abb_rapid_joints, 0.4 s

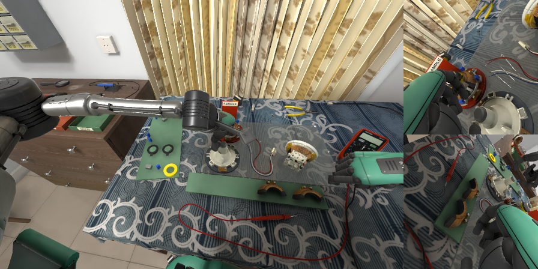R joints 105 79 -109 108 125 -56 -90, 449 -259 62, 20 6 -98, -16 99 3, 23, tips 17 21 106, 17 73 107, 6 44 74, -10 40 66, -22 40 59. L joints 98 51 -95 126 47 -70 66, 485 81 101, 4 5 -100, -95 30 -2, 25, tips 16 -19 107, 16 -75 107, 6 -43 75, -10 -40 66, -21 -40 59. Torso joints 181. Base. Head 18 36. Camera 171 27 474, 63 25 -73, 30 -95 -6
T_ROB_R: MoveAbsJ [105.2,79.3,-108.6,108.5,125.2,-56.2,-90.4], vmax, fine, tool0;
T_ROB_R: g_MoveTo 22.6;
T_ROB_R: Set_thumb [17.0,20.9,106.4];
T_ROB_R: Set_index [16.6,73.4,107.4];
T_ROB_R: Set_middle [6.3,43.6,74.2];
T_ROB_R: Set_ring [-9.9,39.8,66.2];
T_ROB_R: Set_little [-21.7,39.5,59.4];
T_ROB_L: MoveAbsJ [97.7,50.6,-94.9,126.4,46.8,-69.6,66.0], vmax, fine, tool0;
T_ROB_L: g_MoveTo 25.4;
T_ROB_L: Set_thumb [16.4,-18.9,106.5];
T_ROB_L: Set_index [16.4,-75.0,107.5];
T_ROB_L: Set_middle [5.8,-43.5,75.2];
T_ROB_L: Set_ring [-10.2,-40.2,65.8];
T_ROB_L: Set_little [-21.3,-39.6,59.0];
Set_torso [181.1];
Set_base [0.0,0.0,0.0];
Set_head [18.0,35.9];

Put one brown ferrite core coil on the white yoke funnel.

T_ROB_R: g_MoveTo 22.3;
T_ROB_R: Set_thumb [17.0,20.8,106.4];
T_ROB_R: Set_middle [6.3,43.2,73.6];
T_ROB_R: Set_ring [-10.0,39.8,66.2];
T_ROB_R: Set_little [-21.5,39.6,59.5];
T_ROB_L: MoveAbsJ [97.4,49.5,-95.1,126.2,46.9,-67.9,63.3], vmax, fine, tool0;
T_ROB_L: g_MoveTo 20.7;
T_ROB_L: Set_thumb [16.5,-23.4,105.5];
T_ROB_L: Set_index [16.9,-70.5,106.5];
T_ROB_L: Set_middle [6.2,-43.3,72.9];
T_ROB_L: Set_ring [-10.3,-40.0,64.9];
T_ROB_L: Set_little [-21.0,-39.1,58.9];
Set_base [0.1,0.1,0.0];
